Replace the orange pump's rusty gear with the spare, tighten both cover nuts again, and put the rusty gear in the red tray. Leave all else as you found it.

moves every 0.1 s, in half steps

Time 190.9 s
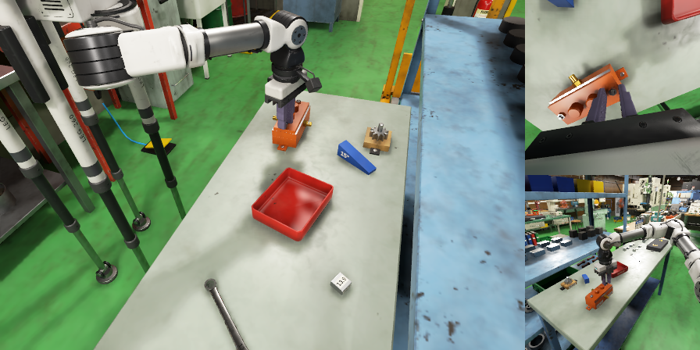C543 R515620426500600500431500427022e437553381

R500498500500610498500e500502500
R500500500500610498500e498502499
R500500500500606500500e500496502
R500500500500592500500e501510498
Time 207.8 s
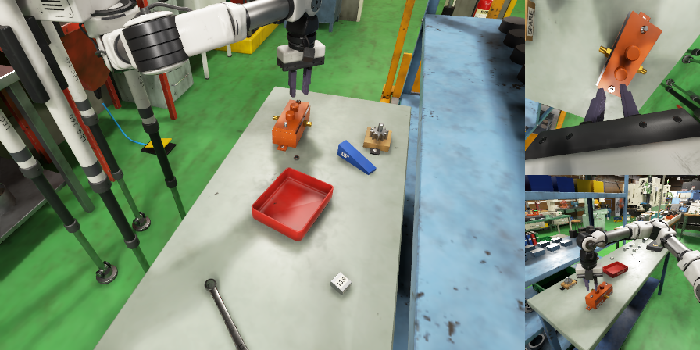C543 R525612452500600500403500474026e458552391

R503516522500536500500e515516505
R502510508500516500500
hold
R500500500
hold
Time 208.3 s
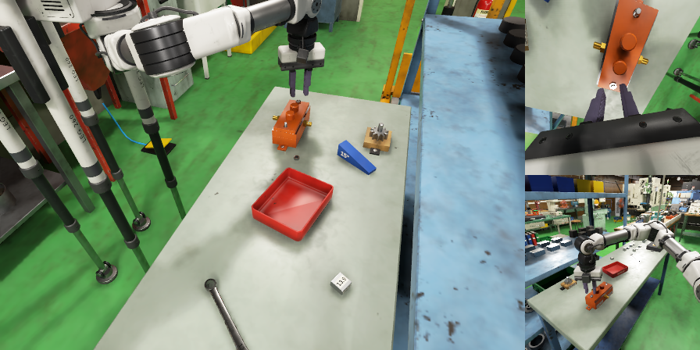C543 R526614454500600500401500485026e460554392

R500504500
R498514500500498500500
R498526500500496500500
R500528500502496500500
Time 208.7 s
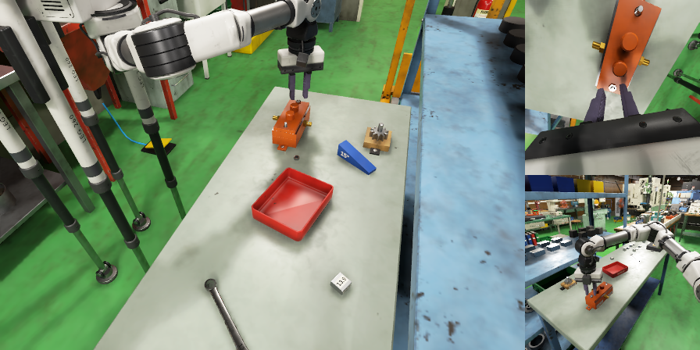C543 R526617454500600500401500483026e460555392

R500524500
R500514500
hold
R500500500
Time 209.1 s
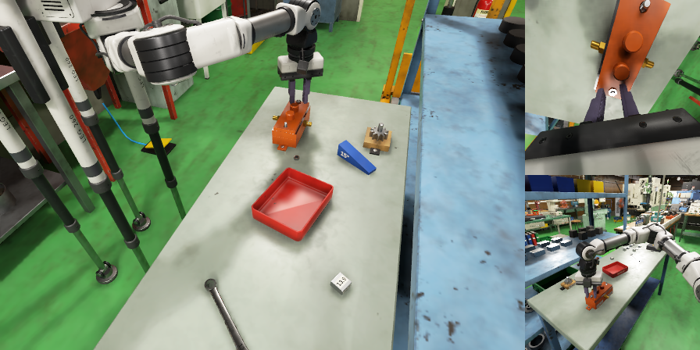C543 R526620454500600500402500483026e460557391

R500500500500500500483
hold
R500500500
hold
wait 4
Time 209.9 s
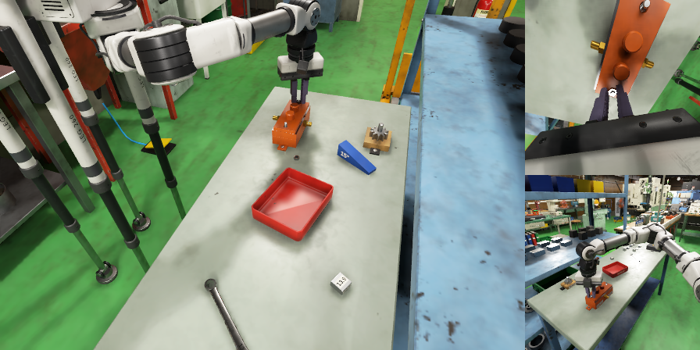C543 R526620454500600500402500483013e460557391

R500500500500500500495
hold
hold
R500500500500500500504
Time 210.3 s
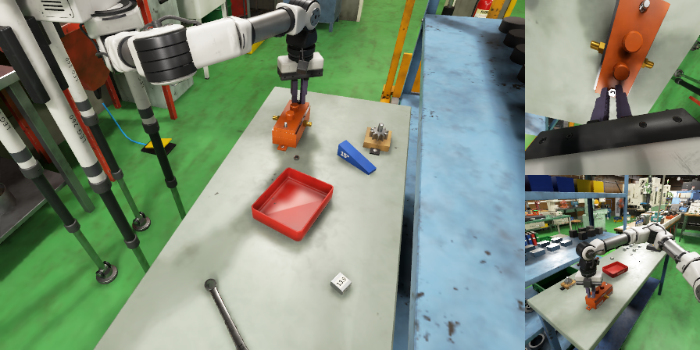C543 R526620454500600500402500483012e460557391

hold
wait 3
R502500500500464500500
R502500500500428500500
R502500500500406500500
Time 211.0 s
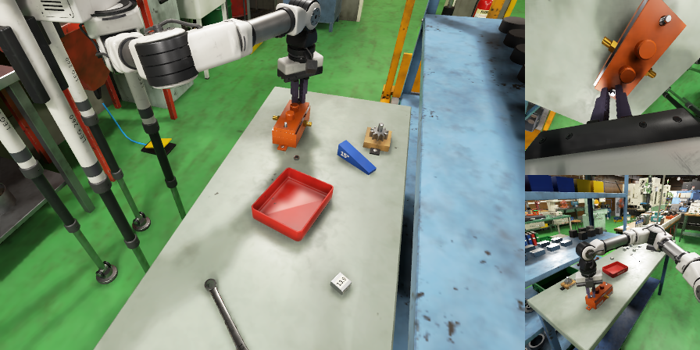C543 R526620454500600500413500451012e461558391

R502500500500394500500
R502500500500388500500
R502500500500388500500
R502500500500390500500
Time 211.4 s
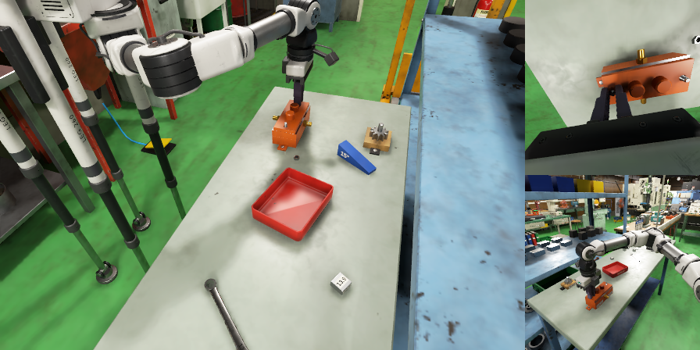C543 R526620454500600500476500403012e461563390

R502498500502388500500e503528495
R502498500502388501500
R502498500500388502500
R502498500500390500500
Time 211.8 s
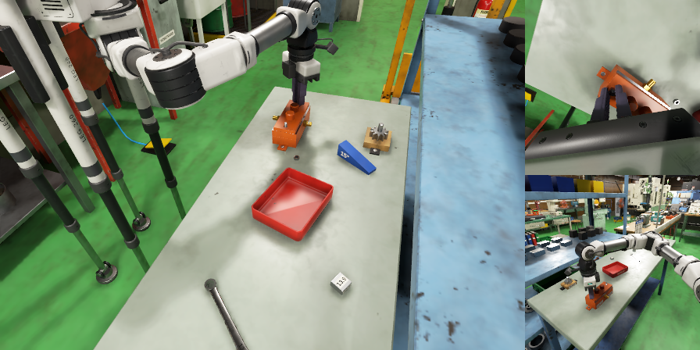C543 R526620454499600500556500417012e462568390

R502498500502390500500
R502498500502388500500
R502498500502388500500
R502498500500388500500
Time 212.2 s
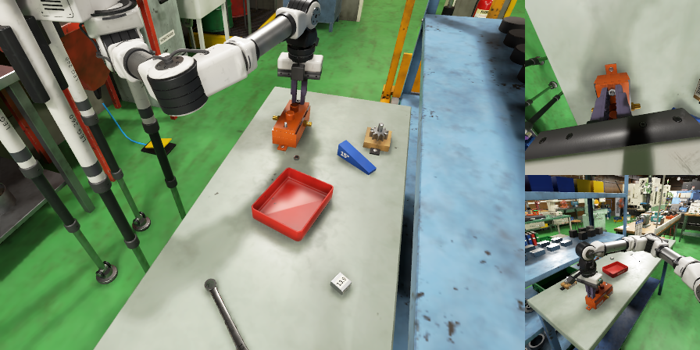C543 R525620454500600500599500484012e463571389

R502498500500390500500
R502498500502390500500e502518500
R502498500502388501500
R502498500500388500500
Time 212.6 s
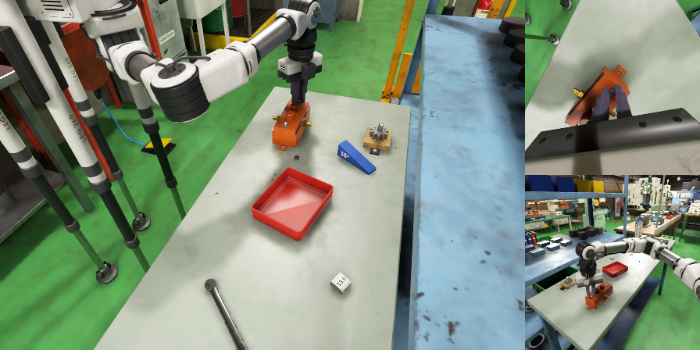C543 R525620454499600500579500562012e463574389

R502498500500388500500
R502498500500388500500e498494499
R502498500500390500500e498482500
R502498500500390500500
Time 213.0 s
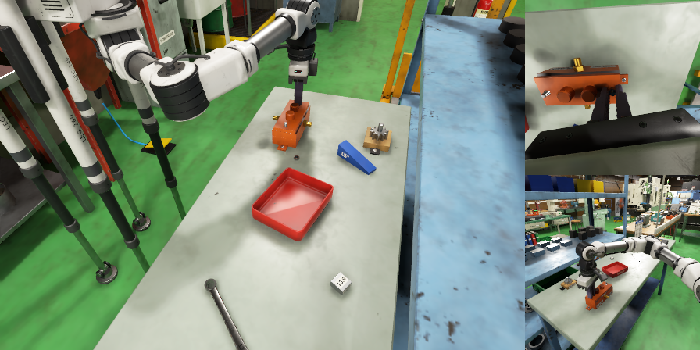C543 R525620454500600500509500600012e463573389

R502498500500390502500
R502498500500398502500
R502498500502414500510
R502500500502450500500
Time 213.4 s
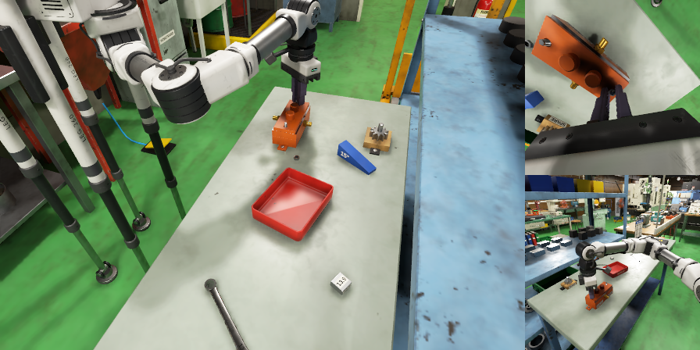C543 R525620454500600500444500583013e463575389

R502500500500482500500
hold
hold
hold
R500500500500540498500
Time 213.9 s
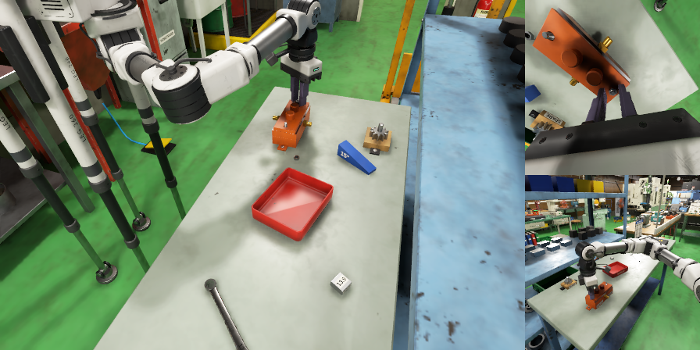C543 R526620454500600500441500581022e464575389

R500500500500580498500
R500498500500600500500
R500500500500608500500
R500500500500612500500
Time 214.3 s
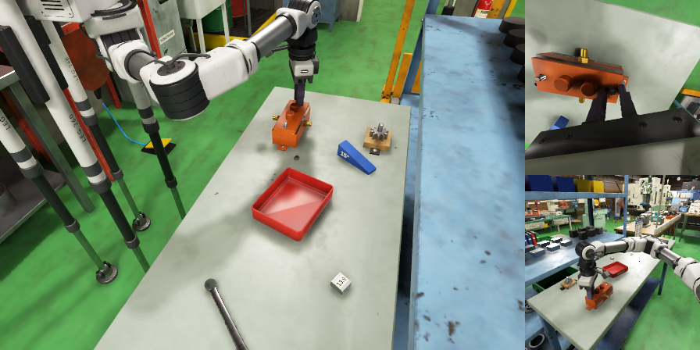C543 R526620454500600500505500600022e463573389

R500500500500612498500
R500500500500610498500
R500500500500610500500
R500500500500612500500
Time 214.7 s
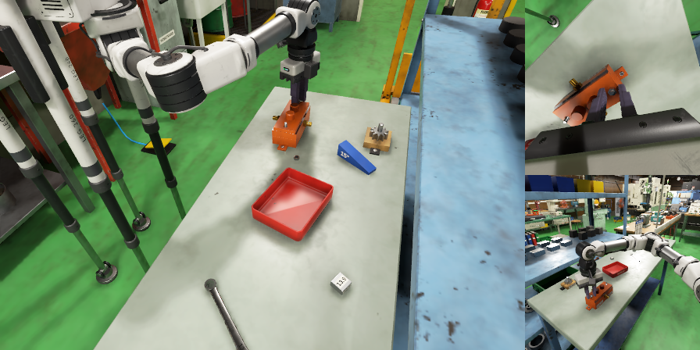C543 R526620454500600500576500565022e462569389

R500500500500612500500
R500500500500612498500
R500500500500612498500e496484501
R498500500500610500500
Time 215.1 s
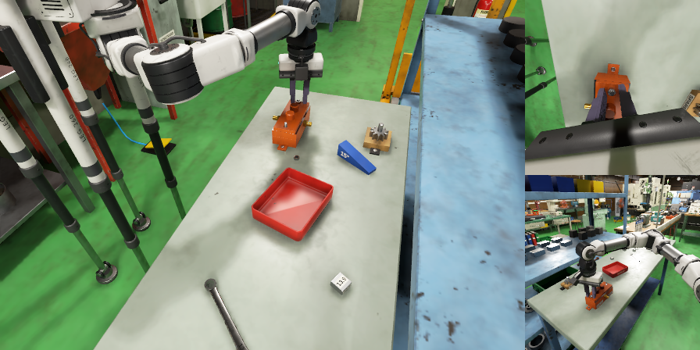C543 R526620454500600500599500487022e462565390

R500500500500610500500
R500500500500612498500
R500500500498612500500
R500500500500612500500
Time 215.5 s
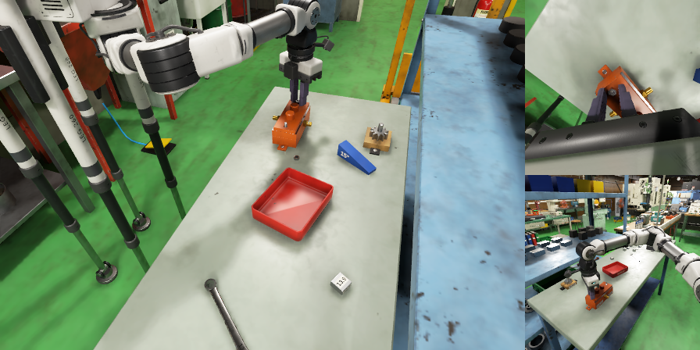C543 R526620454500600500558500419022e461560390

R500500500500610498500e497480505
R498500500500610498500
R500500500500612500500
R500500500500612500500
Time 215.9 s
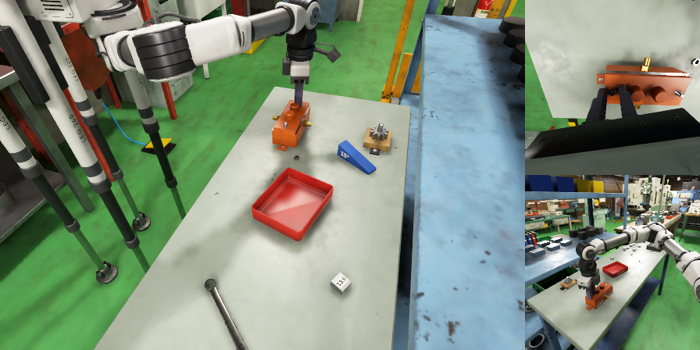C543 R526620454500600500480500402022e460555391

R500500500498612500500
R500500500498610500500e502500501
R500498500500610498500e501510498
R500500500500604498500
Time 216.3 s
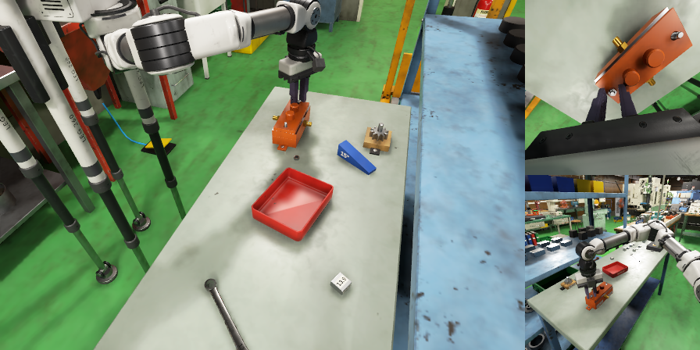C543 R526620454500600500415500448022e460553392

R500498500500592500500e501506498
R500500500500558500500e505520495
R502502500
hold
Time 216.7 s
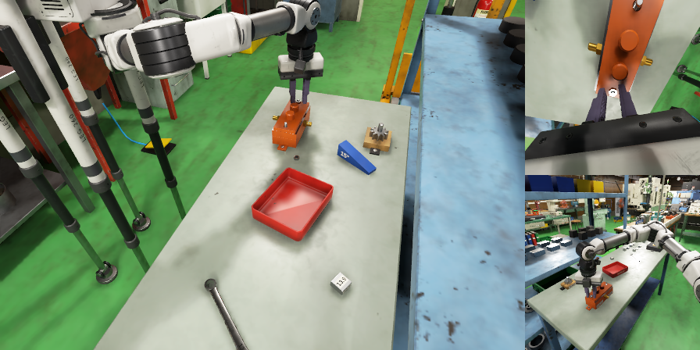C543 R526620454500600500401500490022e460554392

R498498500500500500487
hold
R500500500
hold
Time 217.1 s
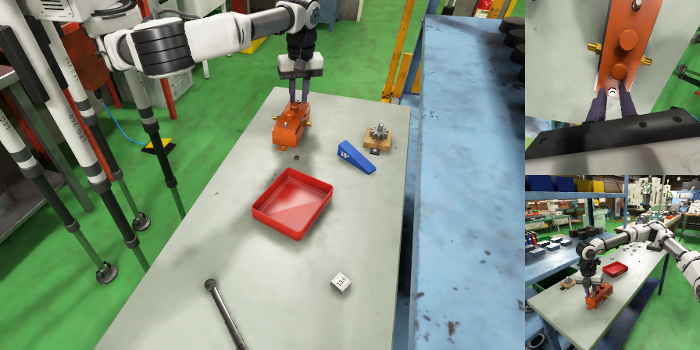C543 R526620454500600500401500490022e460554392

hold
hold
R500500500500500500495
hold
R500500500500500500504
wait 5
R502500500500460500500
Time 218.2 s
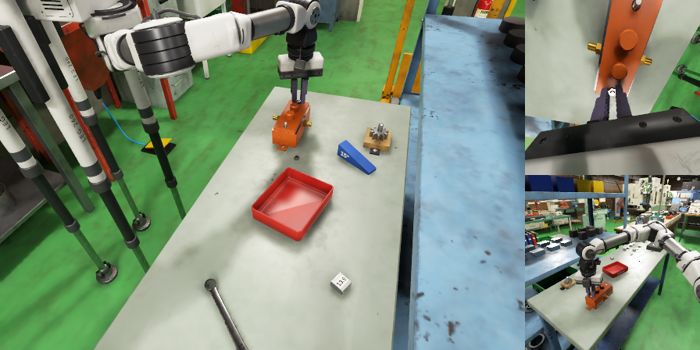C543 R526620454500600500401500487012e460554392

R502500500500420500500
R502500500500400500500
R502500500500392500500
R502500500500388500500e504534493
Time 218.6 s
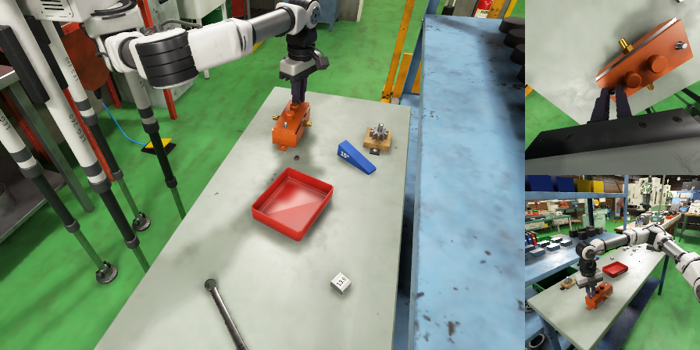C543 R526620454500600500437500422012e461558391

R502500500500390502500
R502500500502390501500
R502500500502388500500
R502500500502388500500
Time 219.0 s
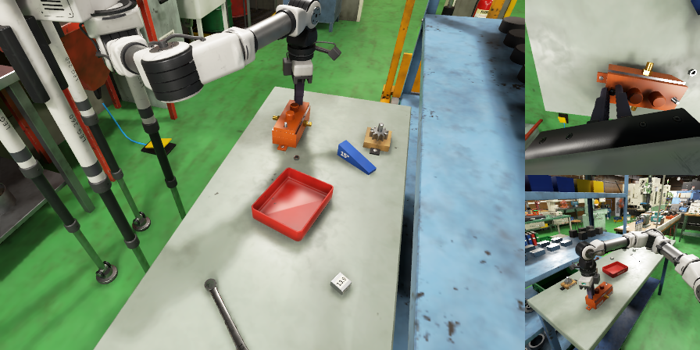C543 R526620454500600500514500401012e462564390

R502500500500388500500
R502500500500390500500
R502500500502390500500
R502500500502388500500
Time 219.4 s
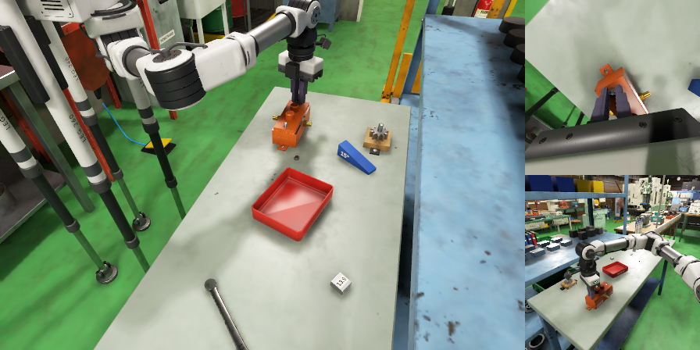C543 R526620454500600500582500443012e462568390

R502500500502388500500
R502500500500390500500
R502500500500390500500
R502500500500388502500e504524499
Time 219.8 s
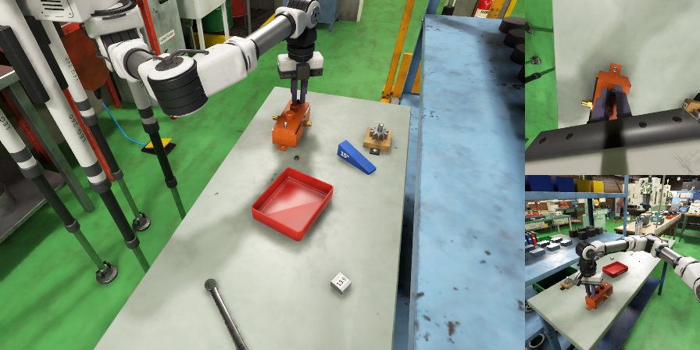C543 R525620454500600500598500521012e463571389

R502500500500388502500
R502500500502388500500
R502500500502388500500
R502500500500390500500
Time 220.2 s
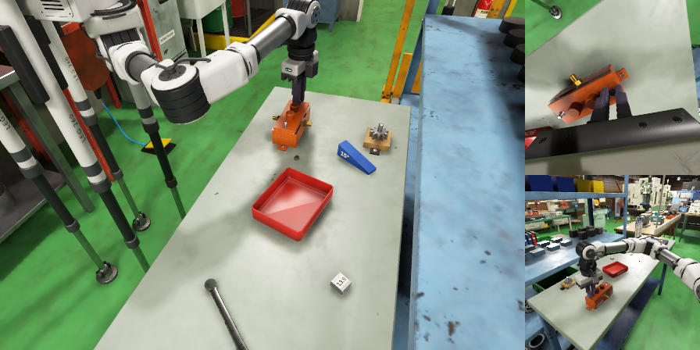C543 R525620454500600500550500586012e463575389

R502500500500390500500e498482500
R502500500500388500500
R502500500500390500500
R502500500500396502500
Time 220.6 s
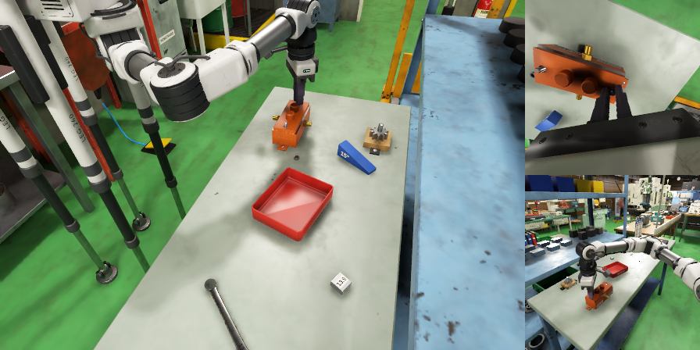C543 R525620454500600500472500596012e463574389

R502500500500408500510
R502500500500442500500
hold
hold
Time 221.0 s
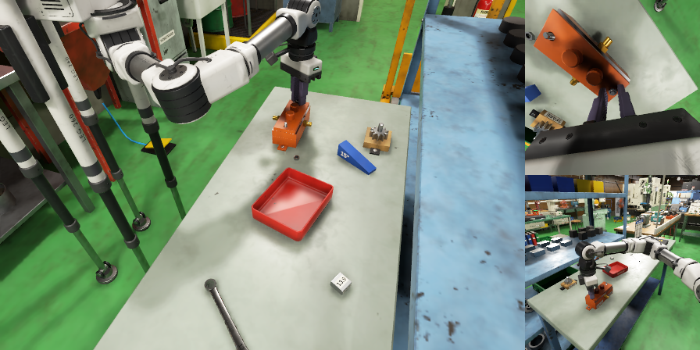C543 R526620454500600500441500581022e464575389

hold
hold
R500500500500506500500
R500500500500540500500
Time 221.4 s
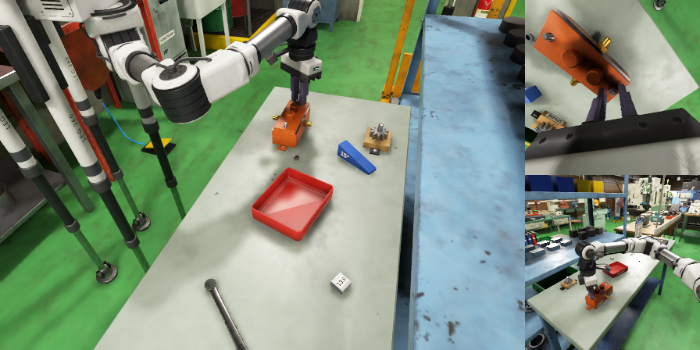C543 R526620454500600500445500584022e464575390

R500500500500576498500
R500500500500598498500
R498500500500606500500
R500500500500610500500
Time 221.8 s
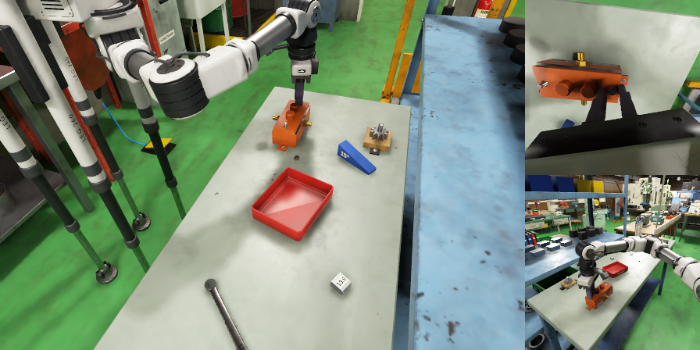C543 R526620454500600500515500599022e463572389

R500500500500612500500
R500500500500612498500
R500500500500612498500
R500500500500612500500
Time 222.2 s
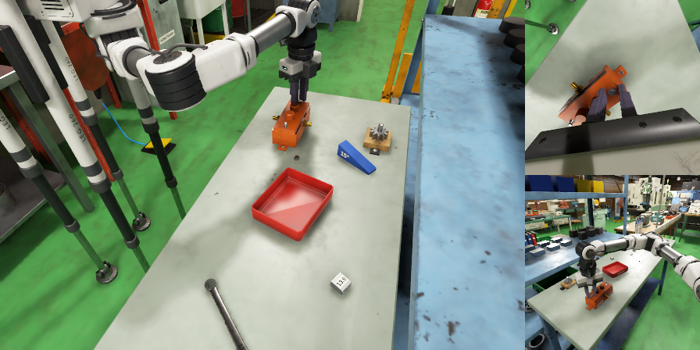C543 R526620454500600500583500556022e462569389

R500500500500612500500
R500500500500610498500
R500500500500610498500
R500500500500612500500
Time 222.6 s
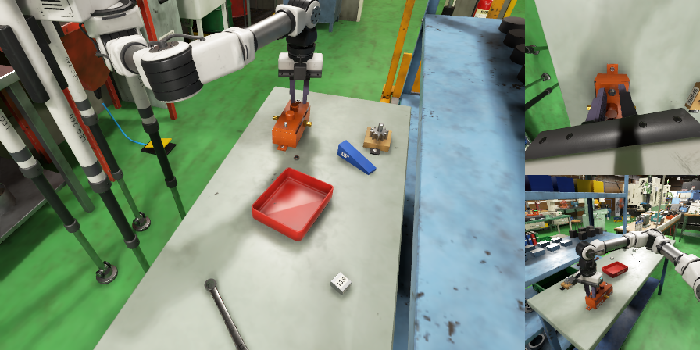C543 R526620454500600500597500478022e462564390

R500500500500612500500
R500500500500612498500
R498500500500610500500
R500500500500610500500
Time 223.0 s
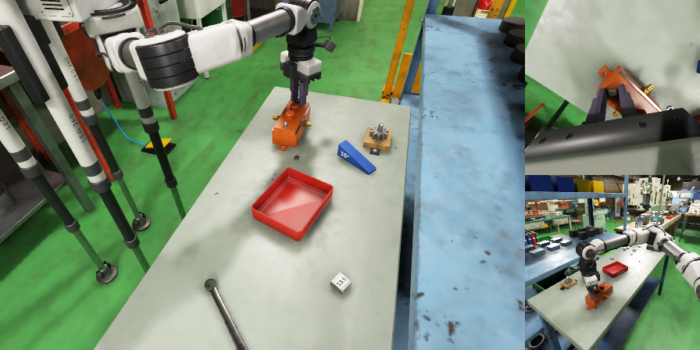C543 R526620454500600500550500413022e461559390

R500500500498612500500
R500500500498612500500
R500500500500612498500
R500500500500612498500e495480505
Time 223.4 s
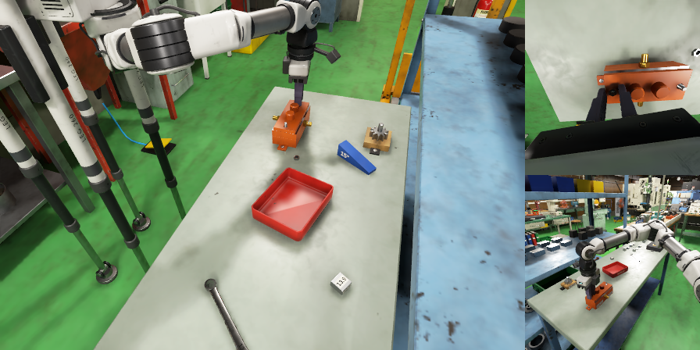C543 R526620454500600500470500405022e460553392

R500500500500610500500e500504500
R500500500500610500500e502506500
R500500500498610499500
R500500500498606499500e502502500
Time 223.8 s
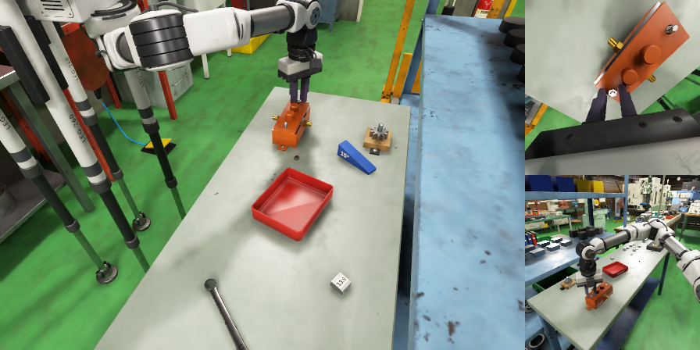C543 R526620454500600499410500456022e460551393

R500498500500592500500e503514497
R500502500500556500500
R500500500500520500500
hold
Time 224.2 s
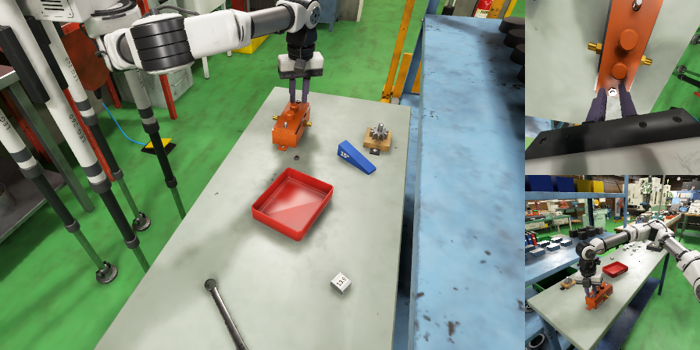C543 R526620454500600500401500489022e460553392

R500500500500500500487
hold
R500500500
hold
hold
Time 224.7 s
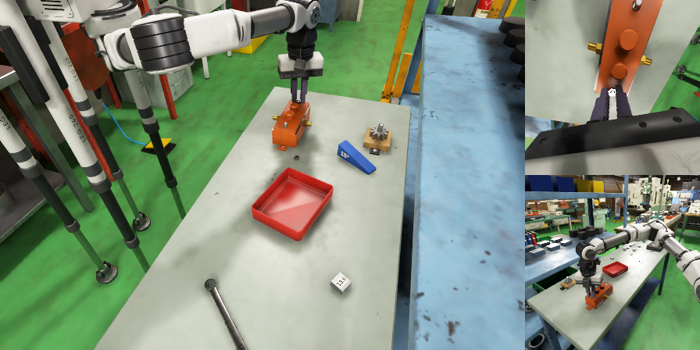C543 R526620454500600500401500489012e460553392

R500500500500500500495
hold
hold
R500500500500500500504
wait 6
R502500500500462500500
R502500500500420500500
R502500500502398500500
